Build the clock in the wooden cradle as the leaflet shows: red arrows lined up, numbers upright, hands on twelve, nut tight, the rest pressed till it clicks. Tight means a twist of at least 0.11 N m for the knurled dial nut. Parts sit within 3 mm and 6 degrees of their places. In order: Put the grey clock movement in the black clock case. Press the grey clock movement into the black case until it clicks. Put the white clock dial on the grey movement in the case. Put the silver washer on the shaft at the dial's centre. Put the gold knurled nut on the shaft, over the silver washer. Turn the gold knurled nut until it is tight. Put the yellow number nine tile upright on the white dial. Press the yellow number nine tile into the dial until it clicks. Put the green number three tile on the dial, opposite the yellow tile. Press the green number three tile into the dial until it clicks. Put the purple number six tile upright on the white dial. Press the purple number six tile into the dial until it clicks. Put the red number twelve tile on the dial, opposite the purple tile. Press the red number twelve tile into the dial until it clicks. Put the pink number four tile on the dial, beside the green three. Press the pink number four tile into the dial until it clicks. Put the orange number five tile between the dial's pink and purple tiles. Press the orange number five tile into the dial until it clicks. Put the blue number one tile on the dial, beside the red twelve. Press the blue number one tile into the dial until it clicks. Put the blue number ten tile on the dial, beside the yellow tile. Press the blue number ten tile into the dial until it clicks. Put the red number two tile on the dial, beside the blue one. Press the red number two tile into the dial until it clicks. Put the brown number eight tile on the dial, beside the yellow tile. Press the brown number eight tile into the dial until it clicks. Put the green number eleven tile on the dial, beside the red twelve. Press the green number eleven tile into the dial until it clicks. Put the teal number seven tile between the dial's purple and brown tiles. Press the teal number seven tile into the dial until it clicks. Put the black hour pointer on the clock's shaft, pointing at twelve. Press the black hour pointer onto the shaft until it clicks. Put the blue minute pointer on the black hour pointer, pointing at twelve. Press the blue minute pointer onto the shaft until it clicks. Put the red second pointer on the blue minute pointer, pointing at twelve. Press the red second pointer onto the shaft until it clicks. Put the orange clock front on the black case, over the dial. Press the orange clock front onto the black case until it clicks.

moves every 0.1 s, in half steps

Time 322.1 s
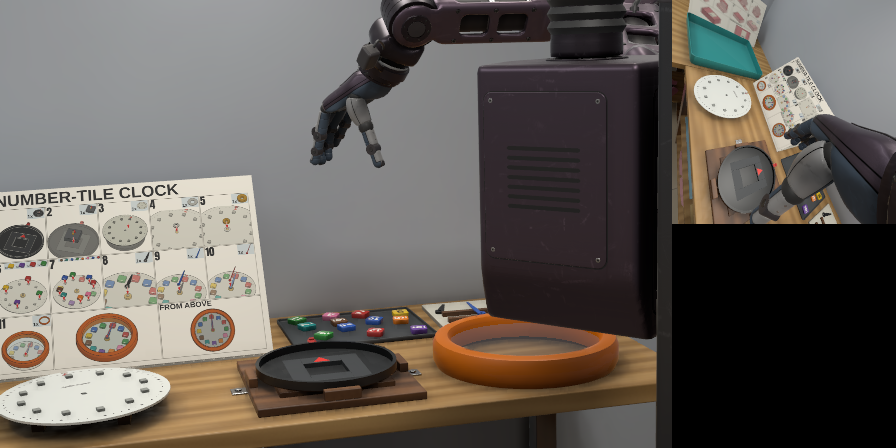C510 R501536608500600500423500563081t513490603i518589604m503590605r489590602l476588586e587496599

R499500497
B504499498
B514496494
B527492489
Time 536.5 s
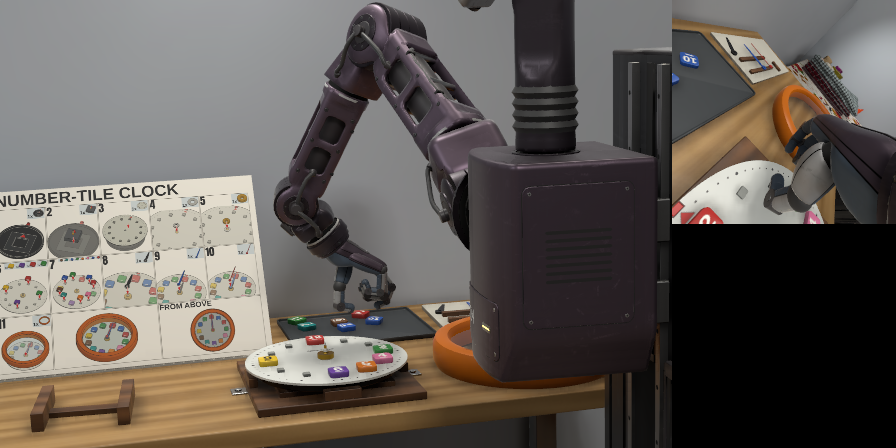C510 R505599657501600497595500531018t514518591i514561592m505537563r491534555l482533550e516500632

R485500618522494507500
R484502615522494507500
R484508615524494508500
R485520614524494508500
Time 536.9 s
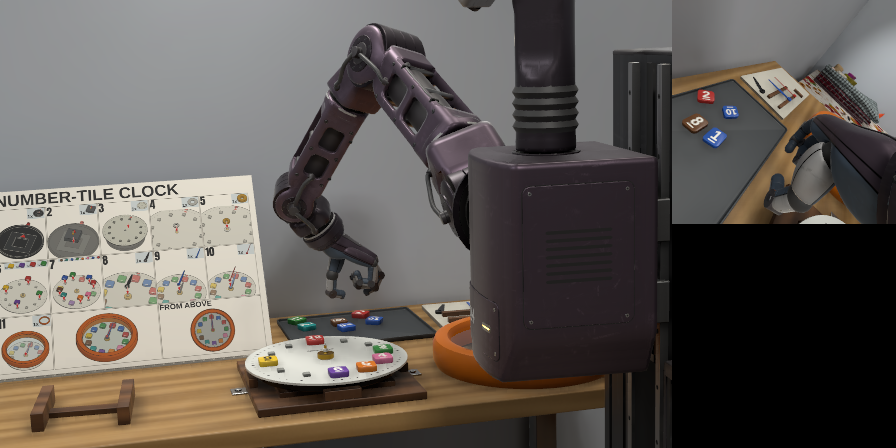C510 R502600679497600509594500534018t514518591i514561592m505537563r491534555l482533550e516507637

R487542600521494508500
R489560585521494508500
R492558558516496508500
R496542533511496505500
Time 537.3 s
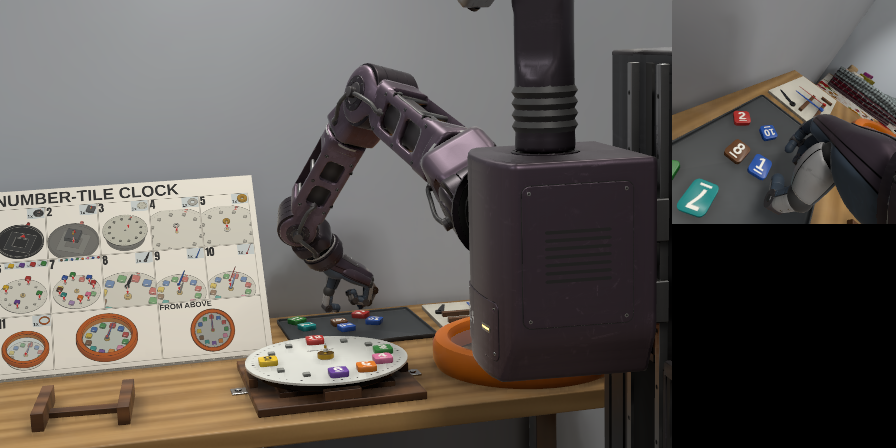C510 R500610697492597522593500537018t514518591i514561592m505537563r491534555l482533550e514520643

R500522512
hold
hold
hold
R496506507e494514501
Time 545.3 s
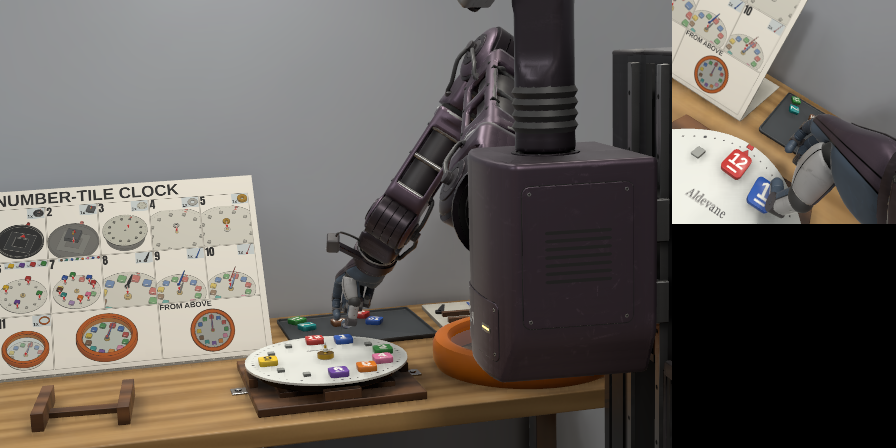C510 R497604662475596492474501596020t511516594i514561592m506537562r492534555l482532550e556511643

R520460569504462490500t502502498e533476478
R524472590506452487500t502502497e516484486
R526486601507448488500e488494500
R527494604509448489500
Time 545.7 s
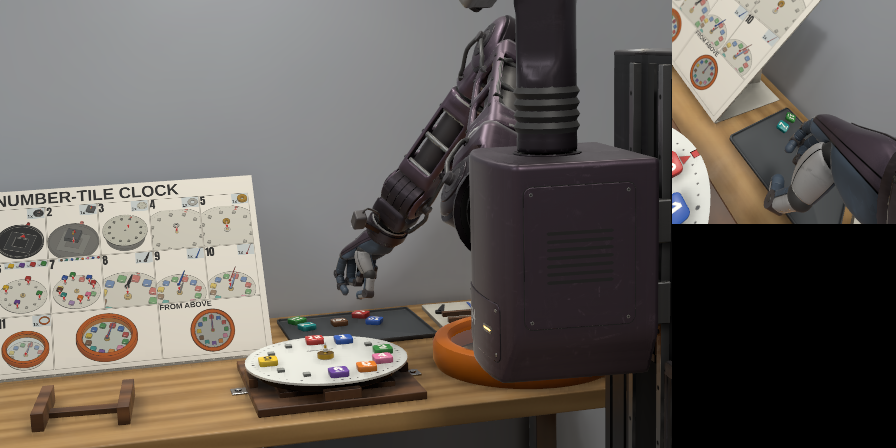C510 R502599682486598489443501582018t513518591i514561592m506537562r492534555l482532550e559507640

R527498604511448490500e445514520
R524508600511448490500e437534529
R523522599514444492500e439564540
R522538585514448492500e455586542
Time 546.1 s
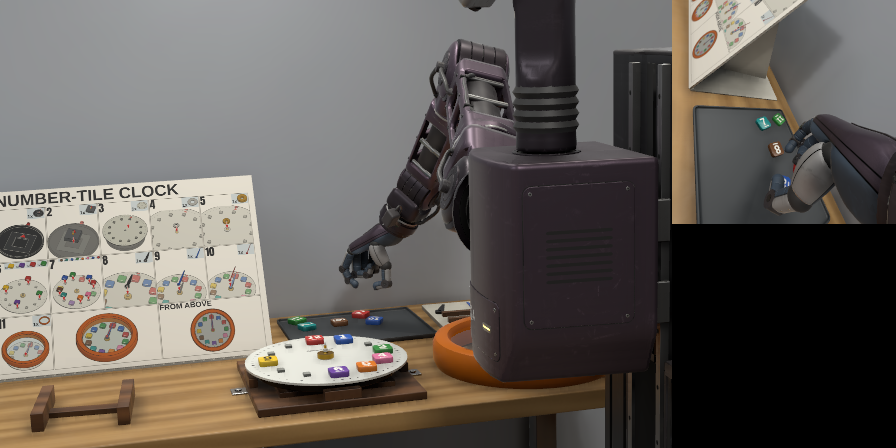C510 R508603703496600494417500555018t514518590i514561592m506537562r492534555l482532550e547513645

R520548567513454494500
R512546545510464495500
R507536526509476496500
R501520513506488499500
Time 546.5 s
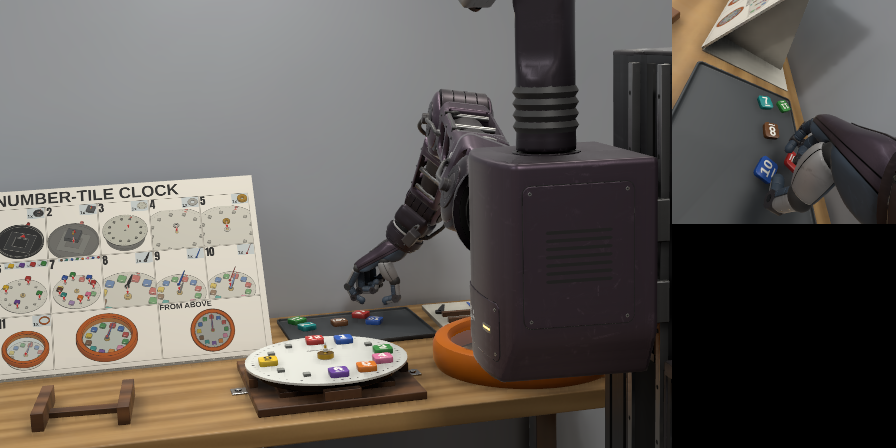C510 R511611712500600500406500535018t514518590i514561592m506537562r492534555l482532550e542530651

hold
hold
R499500497500500500500
hold
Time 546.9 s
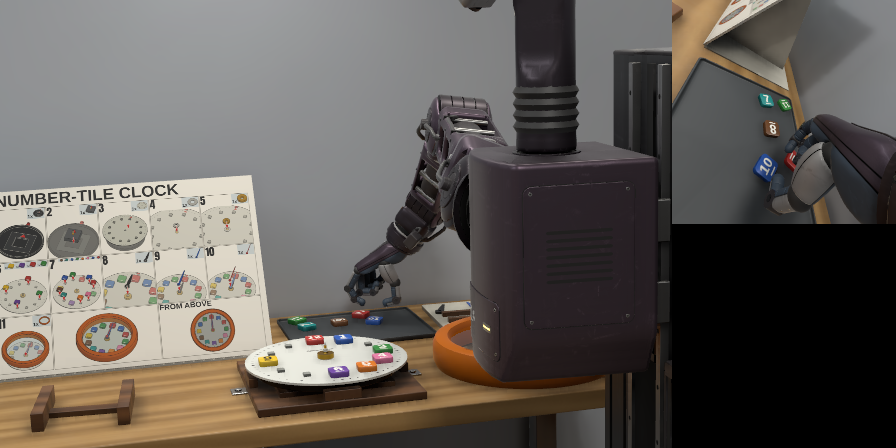C510 R511612712500600500406500534018t514518590i514561592m506537562r492534555l482532550e542532651

hold
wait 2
R499496497
R498496496
hold
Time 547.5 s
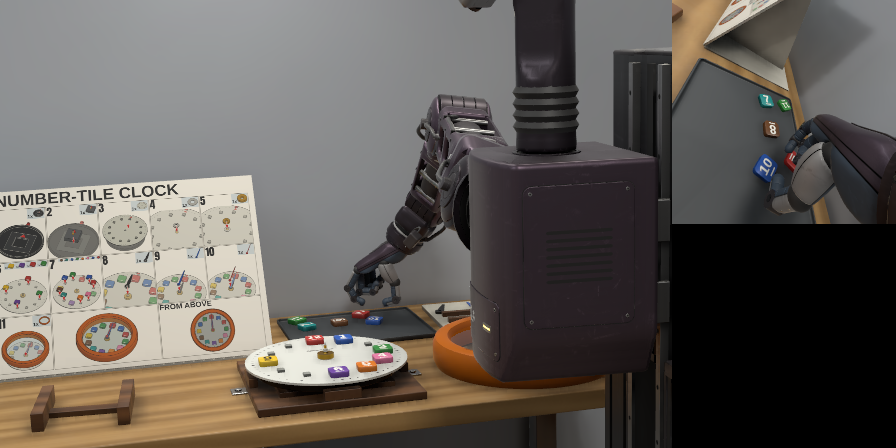C510 R511612712500600500406500534018t514518590i514561592m506537562r492534555l482532550e542532651

hold
hold
R499510494
R498520492
R498530492
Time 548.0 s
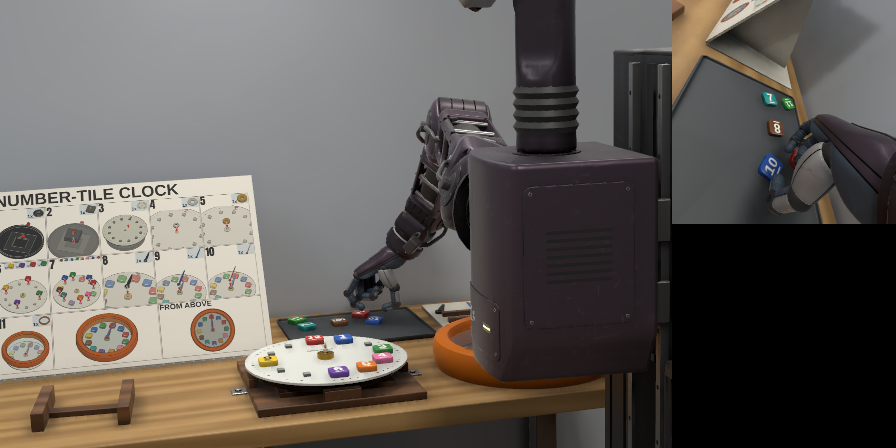C510 R510615711500600500406500534018t514518590i514561592m506537562r492534555l482532550e541533652

R498532492501498498500
R498526492
R499516494
hold
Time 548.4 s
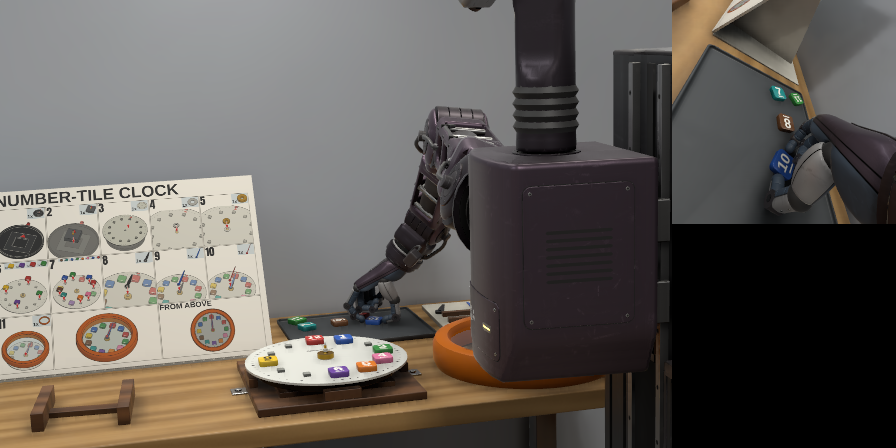C510 R510619711500600500406500533018t514518590i514561591m506537562r492534555l482532550e541536652

hold
Rt501504500i501495500
hold
hold
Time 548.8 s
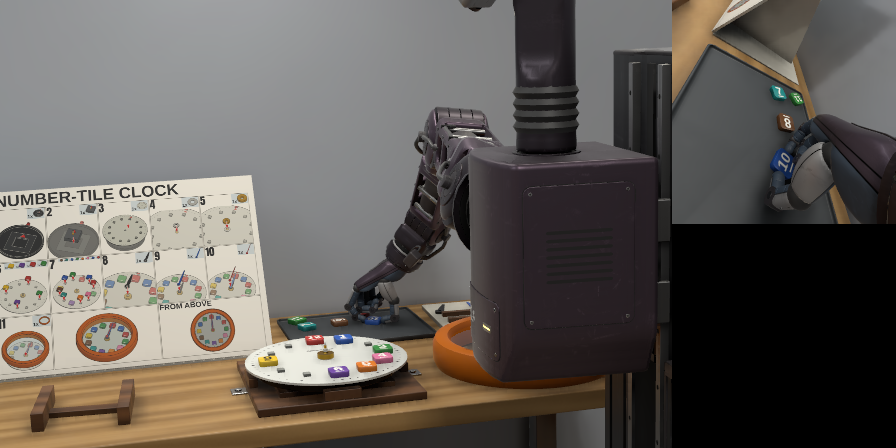C510 R510619711500600500406500533014t514520590i515557591m506537562r492534555l482532550e541536652

Rt500503500i500496501
Rt500501500i500498500
Rt500506498i501493498m500500498r500500498l501501498
Rt501511495i502489494m500500497
Rt501512495i502489495r500500497
R499498497500502500500t501514495i502487495m500500497l500500498
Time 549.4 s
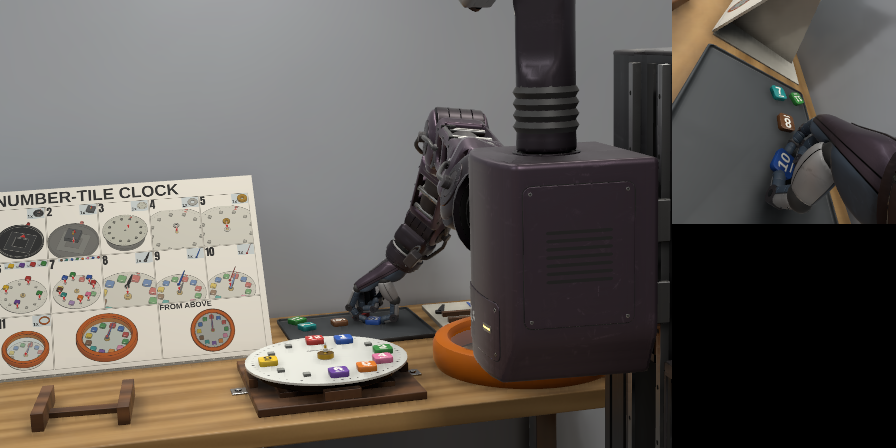C510 R510619711500600500406500533011t514522590i515555591m506537559r492534553l483533548e541536652

R499486494500504500500r500500498
R497470493500510500500i502487494m500500497r500500498l500500498
R493450484500528500500r500500498l500500498
R488436474500548500500
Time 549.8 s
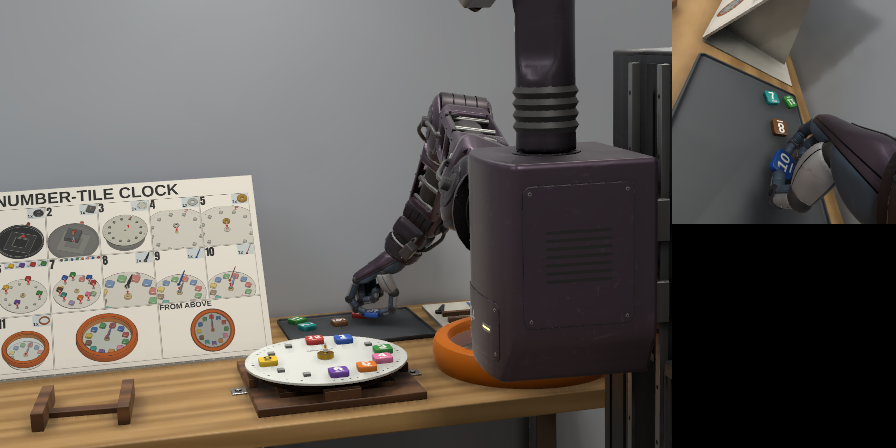C510 R510614709500600500409500542011t514522591i514555592m506537556r492534551l482533546e543529651

R481430462500562500500m500500498r500500498l500501498
R475434454500570500500
R469452445500570500500
R467468437500572500500m500501498r500501498l500501499
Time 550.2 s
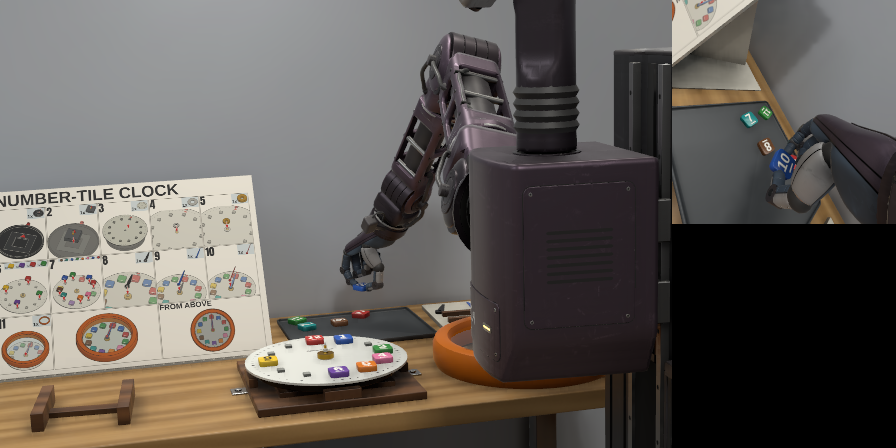C510 R505601701500600500438500579011t514522591i514555592m506537554r492534549l482534544e544509643

R463484427500572500500e491468480
R462492422498572499500e479484489
R460498421499572497500e466496498
R460500421499572497500r499501499e459508505
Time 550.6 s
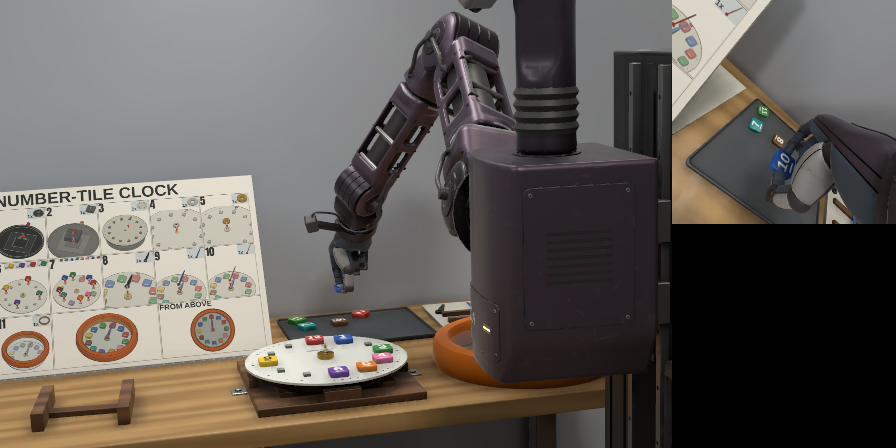C510 R497599685500600500485500599012t514522591i514555592m506538553r492535548l482535543e541505640

R458500420500570500500
R457500418500572500500
R457498421500572500500e435530506
R456498423500572500500e415516492
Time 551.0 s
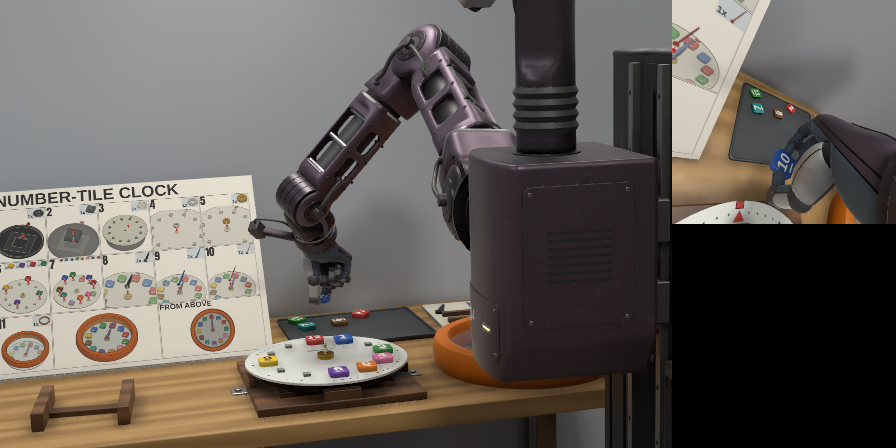C510 R489599671500600500530500595012t514522591i514555592m506538553r491536547l482535543e530509642

R455500422501572498500e398504474
R455502422498572499500e390496457
R452506425500572500500e391494444
R453510428500570500500e396500437
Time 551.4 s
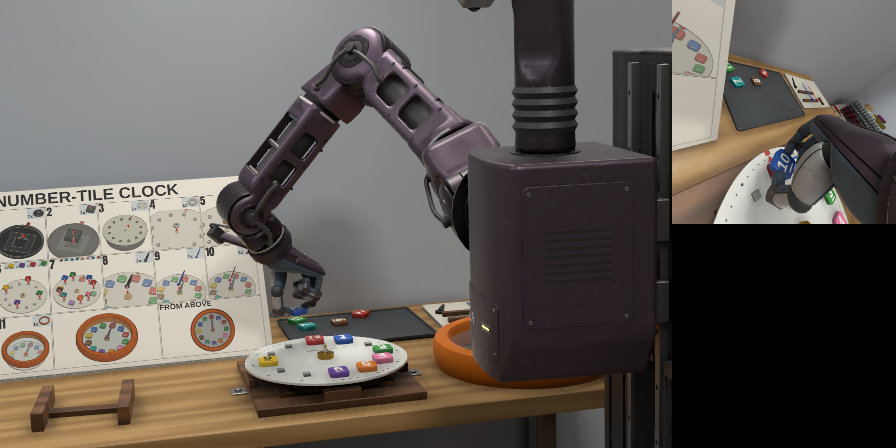C510 R479599653501600500577499563012t514522591i514555592m506538553r491536547l482535543e508509634

R456520435499566502500e411514446
R461526445499560502500
R472522461501544503500
R483516478501528503500
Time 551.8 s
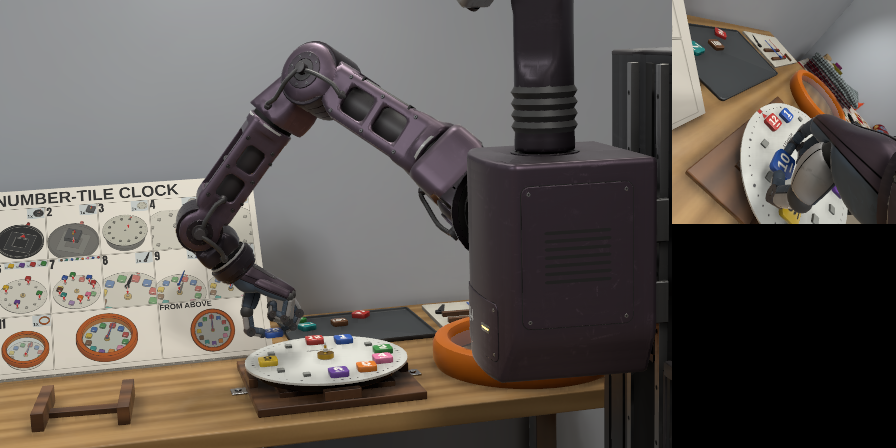C510 R472604641501600500596499527012t514522591i514555592m506538553r491536547l482535543e494513626

R493508489501514503500
hold
R500498500
hold
hold
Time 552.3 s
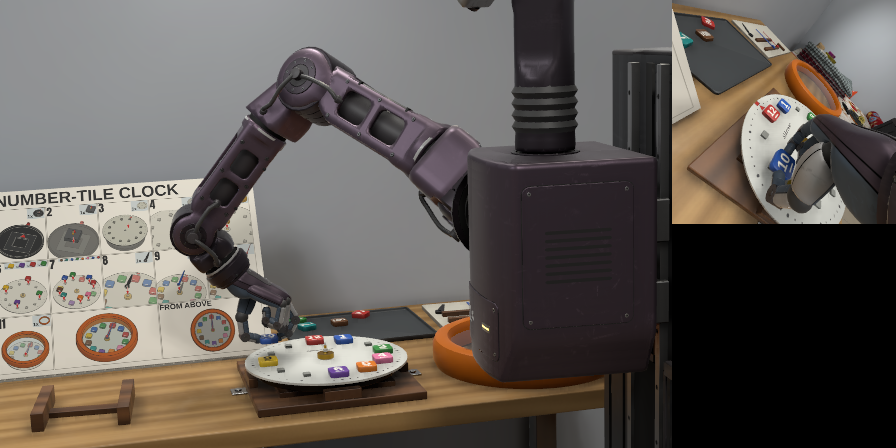C510 R471605640500600500598500521012t514522591i514555592m506538553r491536547l482535543e493514626

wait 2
R503498499
hold
R503500499
hold
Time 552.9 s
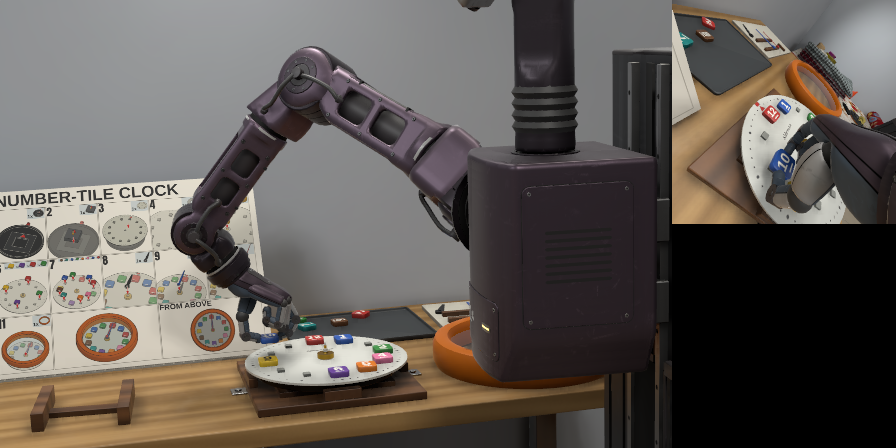C510 R471605640500600500598500521012t514522591i514555592m506538553r491536547l482535543e493514626

hold
hold
R503512499499498497500
R503524499500498496500
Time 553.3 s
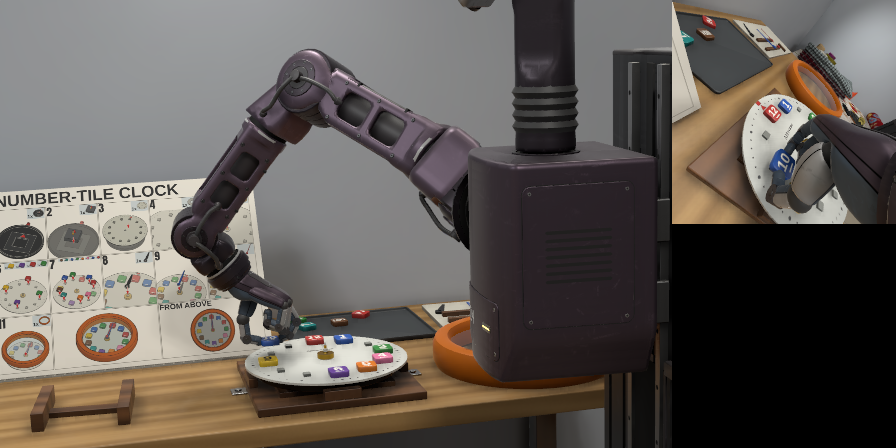C510 R471606640501600500598499521012t514522591i514555592m506538553r491536547l482535543e492515626

R503524499
R501516498
R501508498
hold
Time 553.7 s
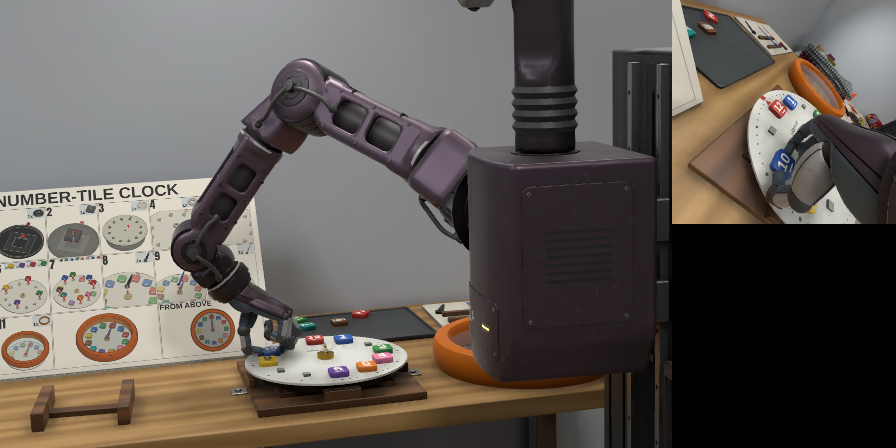C510 R471610641502600500598498522012t514522591i514555592m506538553r491536547l482535543e490518626

hold
Rt501510496i502490495
Rt500504499i500496499
Rt500499500i500501500
Rt500497500i500503500
Rt499495501i499505500
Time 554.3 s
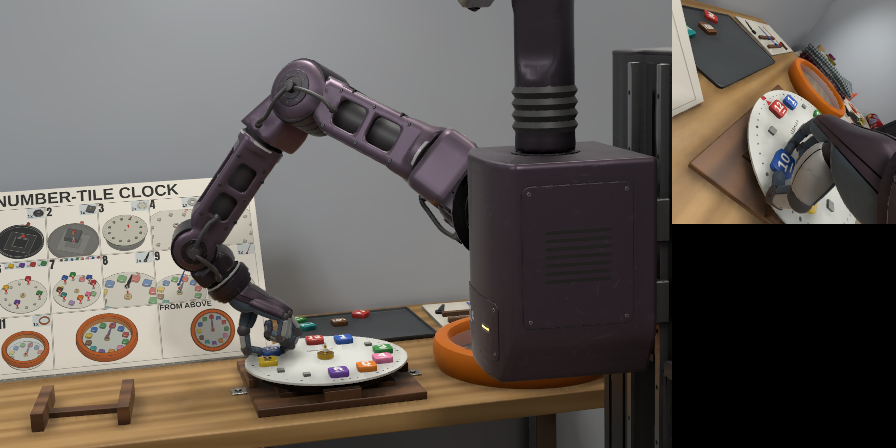C510 R471610641502600500598498522014t514521591i514557592m506538553r491536547l482535543e491518626

Rt499496500
Rt500498500m500499502r500500501l500500501
Rm500499503r500499502
R501496498m500500505r500497503l501498503
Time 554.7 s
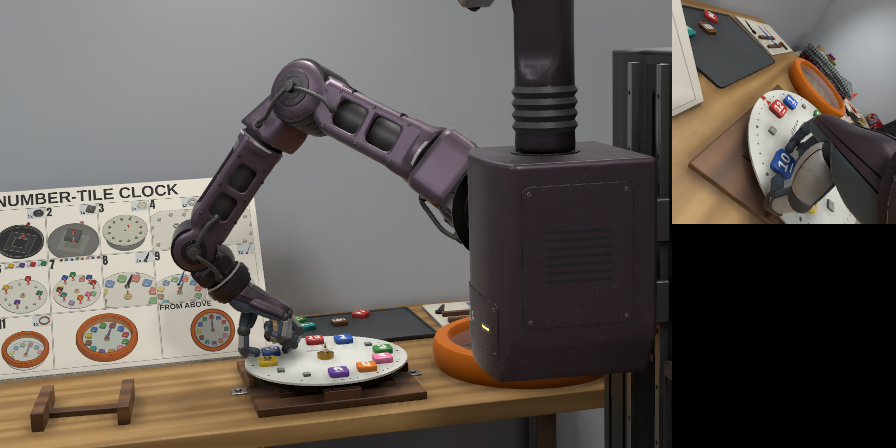C510 R471611641502600500598498522019t513517591i514561592m506537554r491535548l481535544e491518626

R501486498m500500505r500499504l500499503
R503474499t500501499m500500505
R513478501m500500504r500500502l501498503
R524490503r500500502l501499503
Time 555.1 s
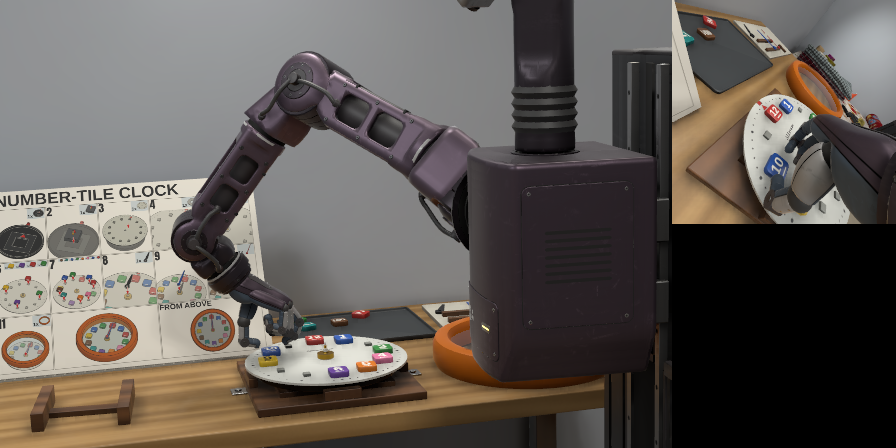C510 R471607641502600500598498522018t514518591i514561592m506537560r491534552l481534547e492515626

R528502504m500500502
R522506502r500500502
R513508501l500500501
R506510499r500500502
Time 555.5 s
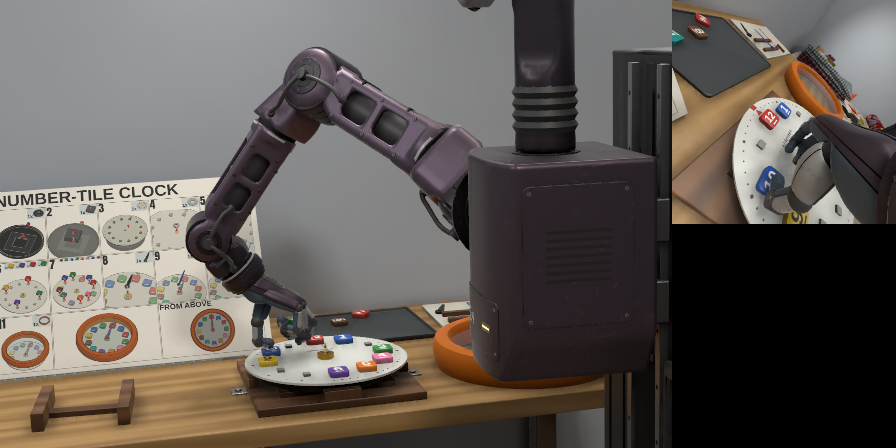C510 R476608642502600500598498522018t514518590i514561592m506537562r491534554l482533549e495514628

R501516498
R501518498
R503516499t500499502
R503514499498500499500
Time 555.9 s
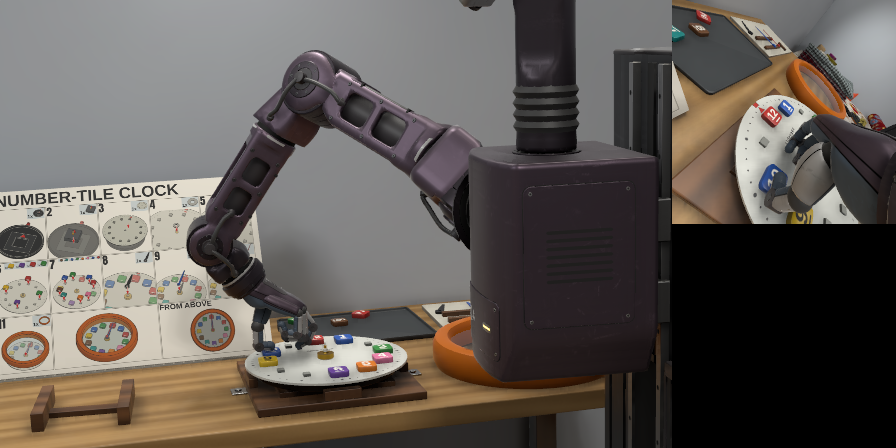C510 R476610642501600500598499522017t514519588i514561592m506537562r491534555l482533550e494515628

Rt500498503
hold
Rt500497504
hold
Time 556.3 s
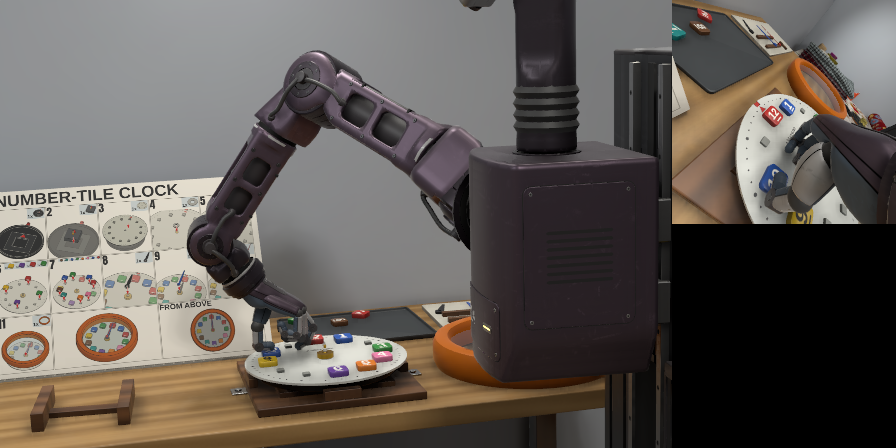C510 R476610642501600500598499522016t513520588i514561592m506537562r491534555l482533550e494516628

R504504500t501496505
R504488500
R506472506499492497500t501496505
R509458520499478497500
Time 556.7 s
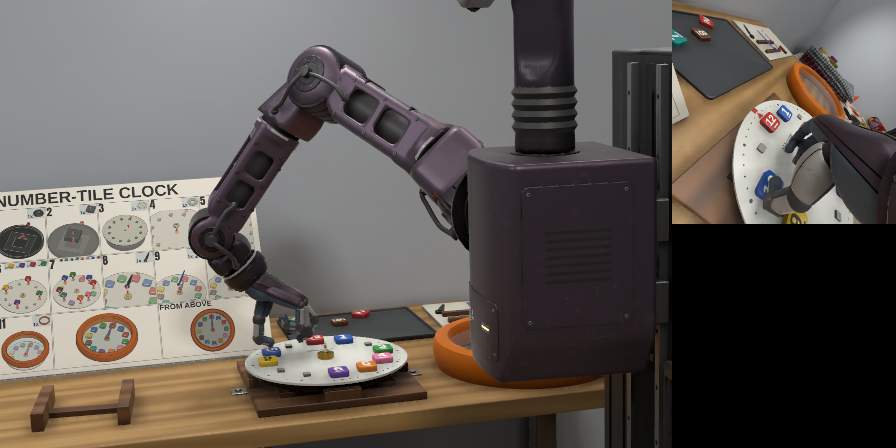C510 R477606643502600499597499526020t514516593i514561592m506537562r491534555l482533550e496514628

R519456538497460498500t500501499
R530462557495444497500t500502497
R534474573495432497500t500503497e550472515
R536486582495428497500e551478516
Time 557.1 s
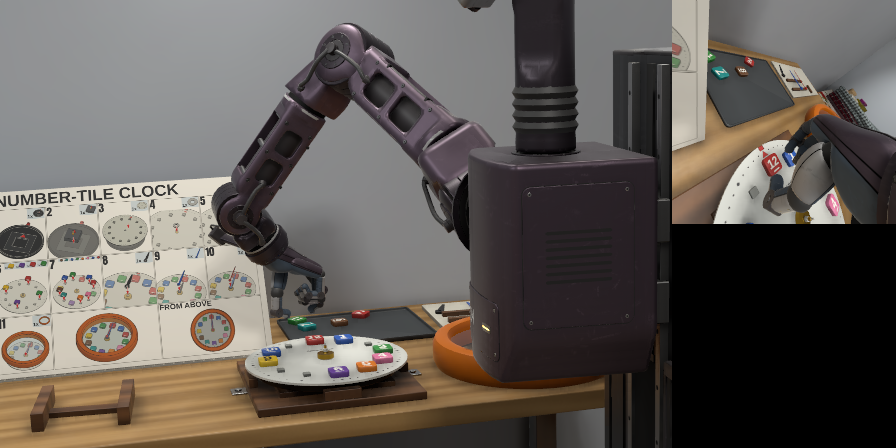C510 R482600654504600497582499557019t514517591i514561592m506537562r491534555l482533550e505507631

R537494584496428495500e550484517
R537498584497428493500
R533500587497428493500
R530500587497428493500
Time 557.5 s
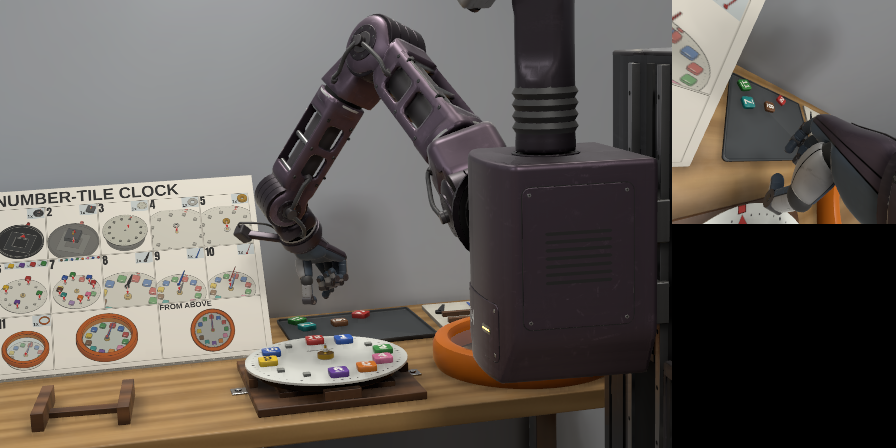C510 R489599672509599496544499590018t514518590i514561592m506537562r491534555l482533550e516504635

R528500586499428494500
R527500588500428493500
R527498588500428493500
R528498591503426492500e530512516
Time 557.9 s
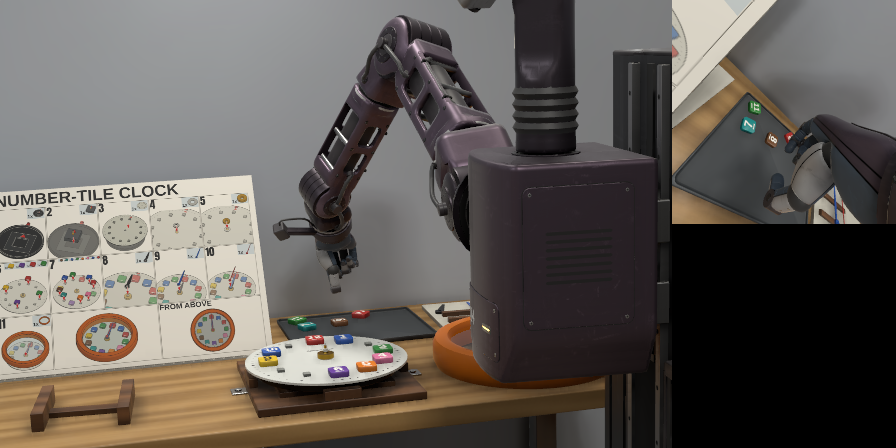C510 R496599692516599502488500599018t514518590i514561592m506537562r491534555l482533550e525505638

R527500588504426493500
R527504585504428493500
R524512581503428495500
R524522579506428494500
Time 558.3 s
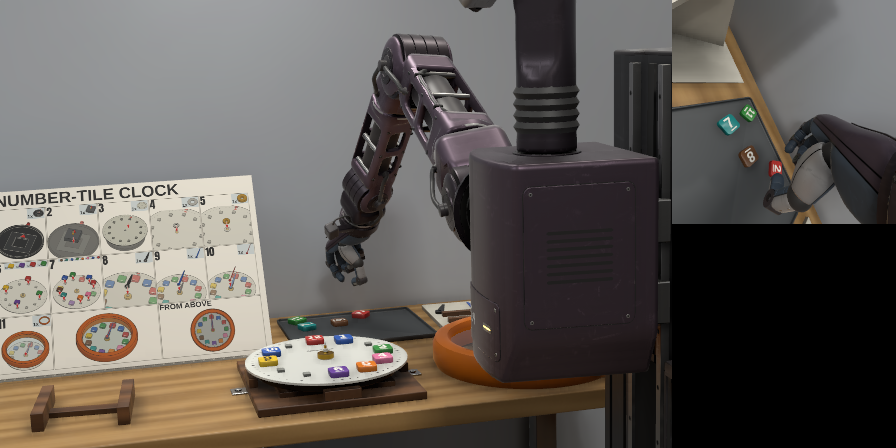C510 R501601708517598511445500584018t514518590i514561592m506537562r491534555l482533550e526510642

R520534567506432494500e499576535
R518546554505436496500e513590539
R515544540506448499500e518584532
R508532524506464499500
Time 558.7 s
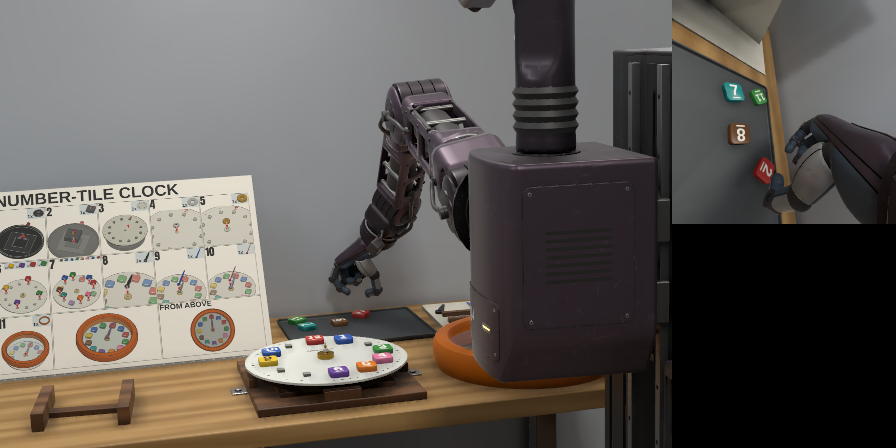C510 R505610721512597522413500549018t514518590i514561592m506537562r491534555l482533550e528526649

R504518512503480499500
hold
hold
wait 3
R498498496
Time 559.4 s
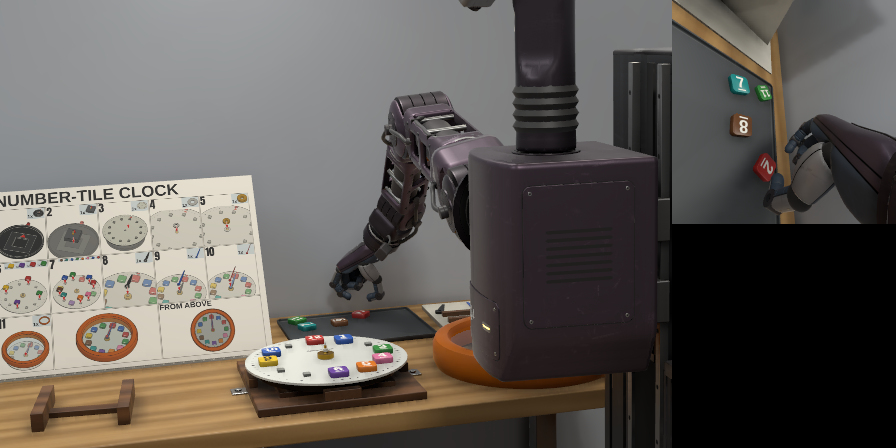C510 R505611722511597523410500544018t514518590i514561592m506537562r491534555l482533550e529530650

hold
hold
hold
R501510498
R503520499
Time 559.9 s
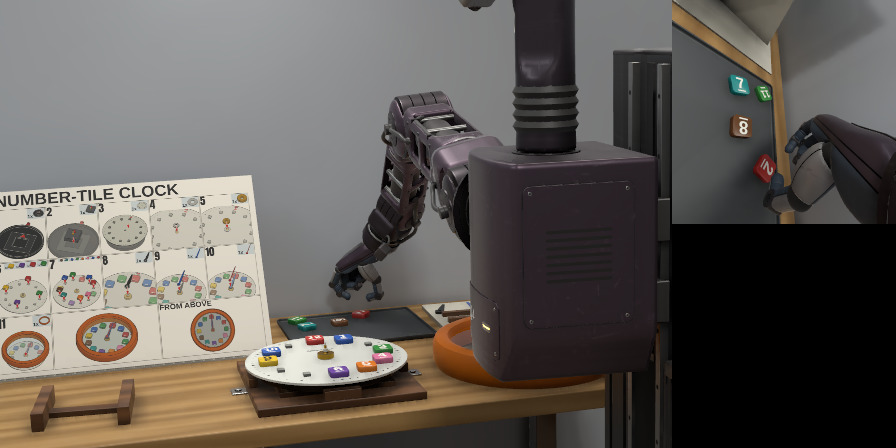C510 R505612722511597523410500544018t514518590i514561592m506537562r491534555l482533550e529531650

R503530499
R503532499501498498500
R501526498
R499516497
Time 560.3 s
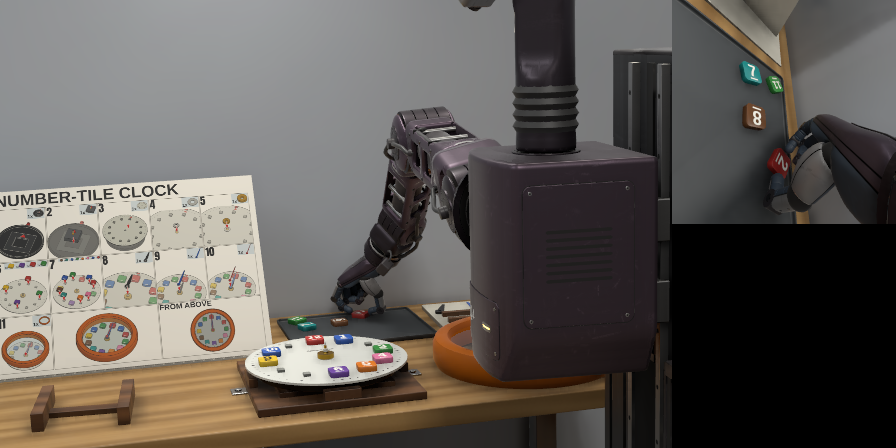C510 R505618723512597523410501543018t514518590i514561592m506537562r491534555l482533550e529536651

R499506497
Ri500501500
hold
hold
Rt500504500i500496501
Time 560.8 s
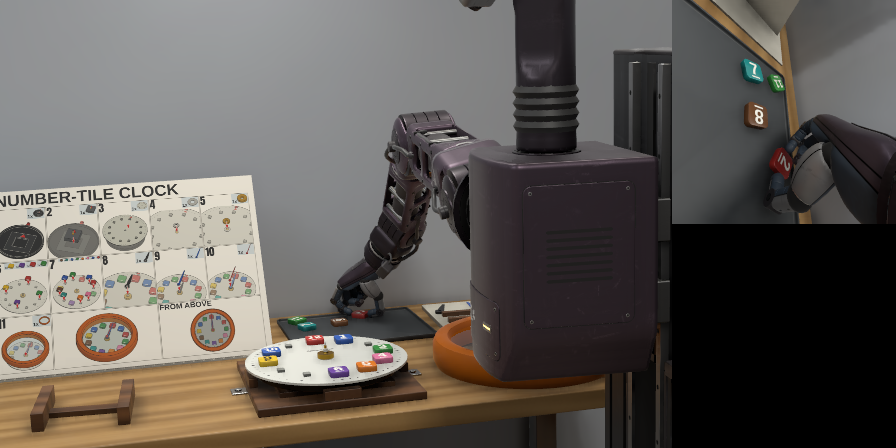C510 R505619723511596524410500543017t514519590i514560591m506537562r491534555l482533550e530537651

Rt500505500
R500502496500500500500
Ri500496500
Rt500500499i500497499
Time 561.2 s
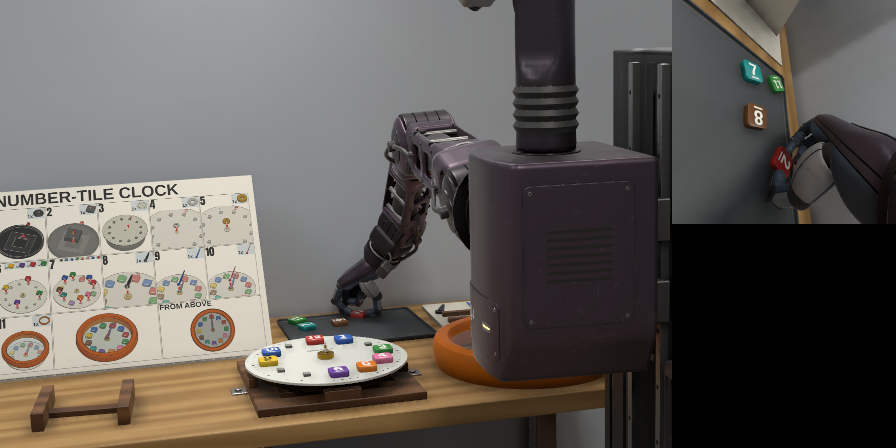C510 R505619723511596524410500543012t514522590i514558591m506537562r491534555l482533550e530537651

Rt500505497i501493497m500500498r500500498l500500498
Rt501511495i502489495m500500497l501500498
Rt501512496i502489496r500500497
R501494494t501513496i502488496m500500497l501501498
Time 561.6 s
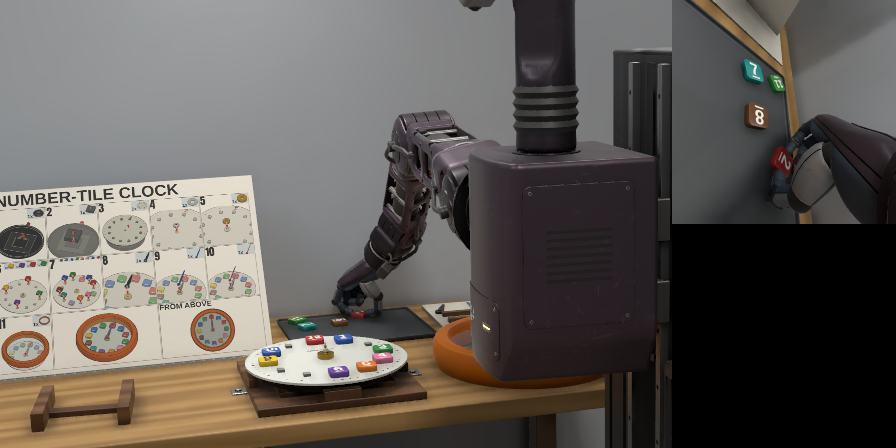C510 R505619723511596524410500543011t514522590i515556590m506537560r491534553l482533548e530537651

R501480494i502487495m500500497r500500498
R501456484500494500500t501511496i502489496r500500498l500500498
R500428467500486500500t501507497i501493497m500500497r500500498l500500498
R499418445500478500500t501506498i501494498r500500498
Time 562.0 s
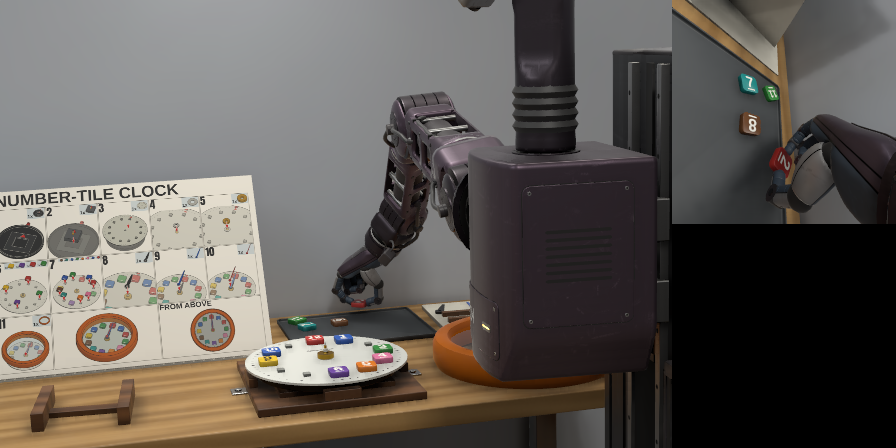C510 R505611720510597524408500539011t514522591i515556591m506537557r492534551l482533546e529528650

R500424425500474500500t501507497i501493497m500500498r500500498l500500498
R502444407500472500500t501509496i502492496m500500498r500501498l500501498
R502470395500474500500t501510496i502490496r500501498
R502488388498474499500t501511495i502489495m500501498
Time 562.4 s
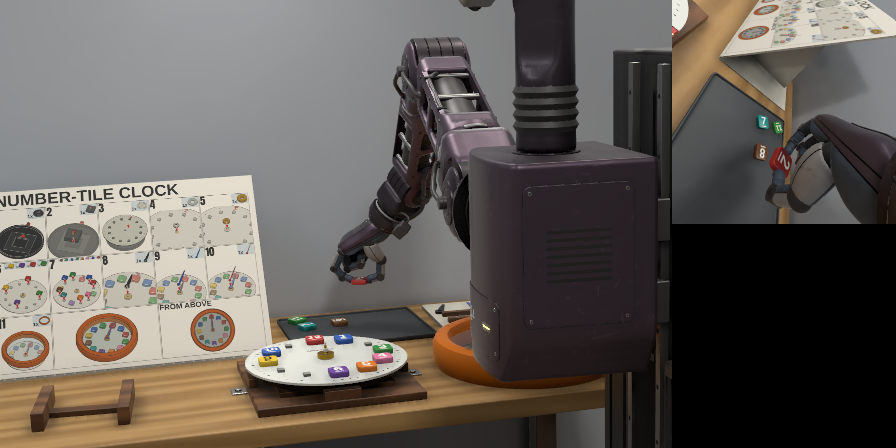C510 R505600705506596526403500523011t515522590i515556591m506537554r492534549l482534544e535509643

R501496382498474499500t501513495i502488494r500501499l500501499
R501500382497474501500i502487494r500501499e557464477
R501500382497474501500
R501502385498474499500t501513494r500501499e570486483
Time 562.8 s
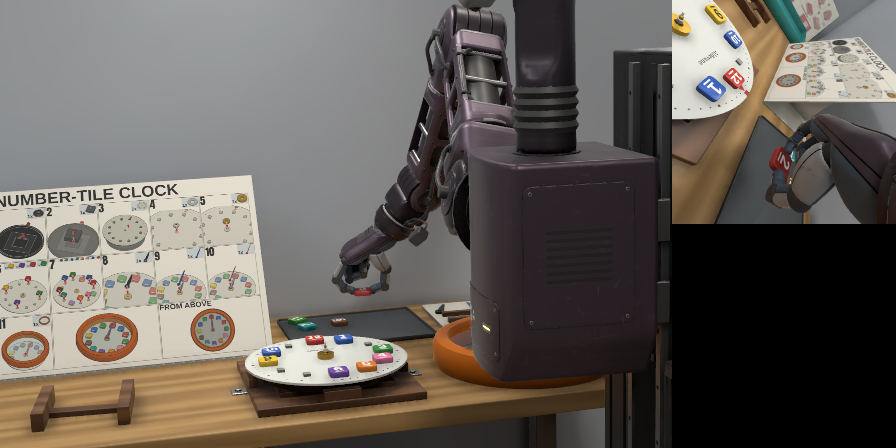C510 R506599680500596527400499504011t514522591i515556592m506538553r492535547l482535543e547501638

R500504384498474499500e597506488
R500512387498474499500e621540496
R500524394498474499500
R497528415500480500500
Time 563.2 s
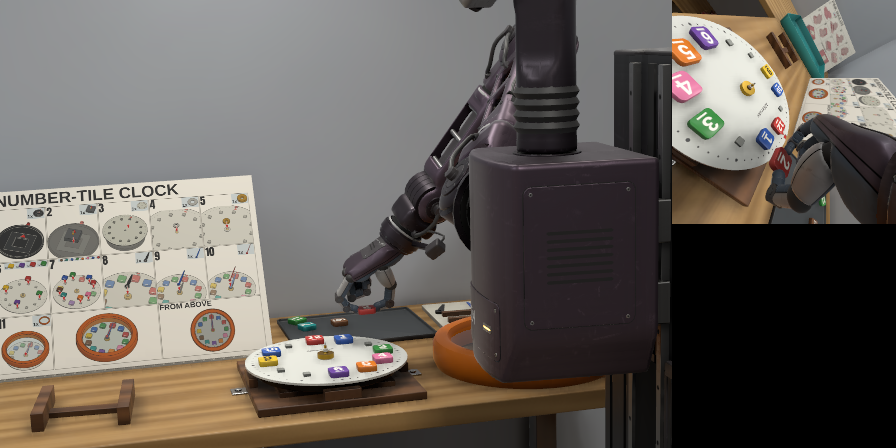C510 R506601657496596526401500486011t514523591i515556592m506538553r492536547l482535543e570508636

R496526443500486500500e544552509
R497518467500492500500
R498508485498496499500t501509497i501491496
R497502493t500506498i500494498
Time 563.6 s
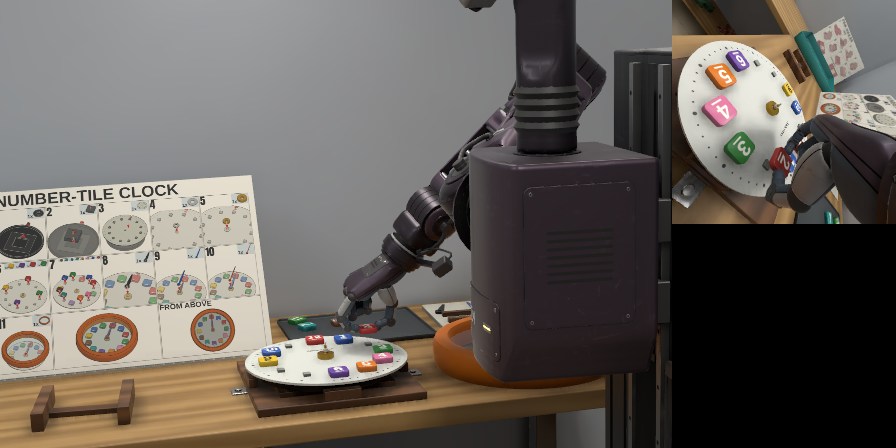C510 R506605649494596526402500479012t514523591i515556592m506538553r492536547l482535543e577515637

Rt501506498
hold
Ri501494497
hold
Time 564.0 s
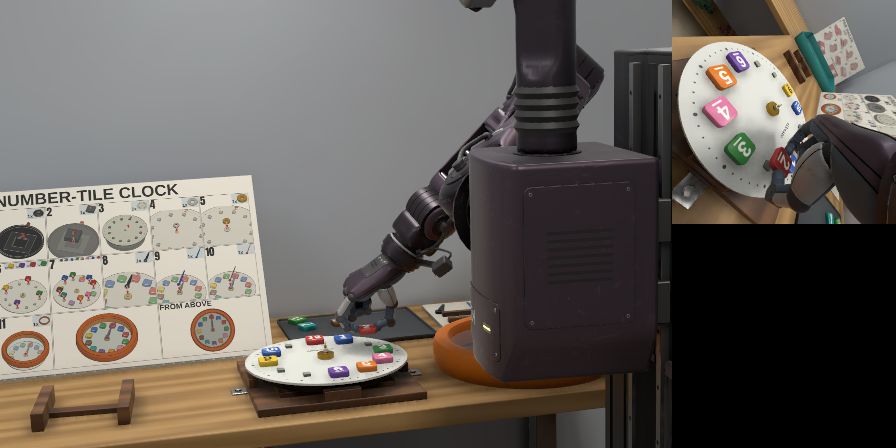C510 R506605649494597525402500479012t515522591i514556592m506538553r492536547l482535543e576515637

R498506499500498500500
R500520500502496501500
R500526500
R500522500
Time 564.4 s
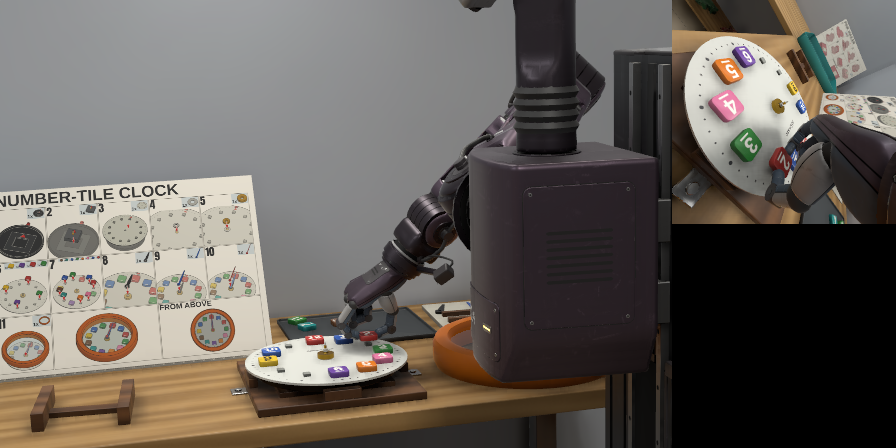C510 R506608650493596526403499477012t515522591i514556591m506538553r492536547l482535543e577519638

R498512499
R498506496501500498500e490498505
R499502497e489494503
Re494496501
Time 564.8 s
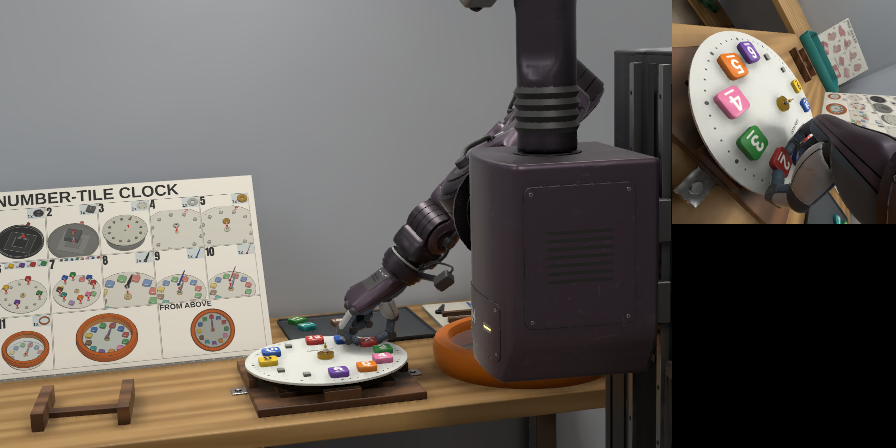C510 R506610650494596526403500477012t515522591i514556591m506538553r492536547l482535543e577520639

hold
Rt500505498i501495498
Rt500502499i500498499
Rt500499500i500501500
Rt500496500i500503500
